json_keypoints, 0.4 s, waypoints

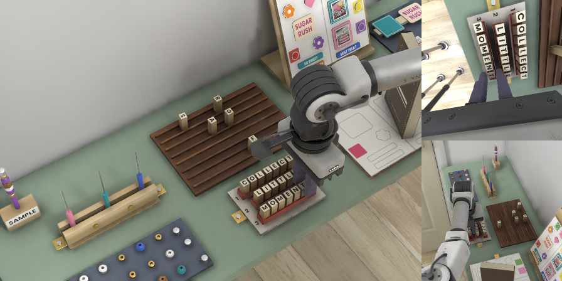R 643 30 798, 0 0 -100, 99 -16 0, 19. Camera 247 573 1769, 46 -40 -79, -67 -74 -2
{"arm": {"points": [643.2, 30.1, 918.4, 624.0, 32.9, 798.4, 662.2, 26.7, 798.4]}}

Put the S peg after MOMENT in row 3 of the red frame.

{"arm": {"points": [666.1, 35.3, 950.0, 646.4, 34.6, 830.1, 685.0, 33.4, 830.0]}}
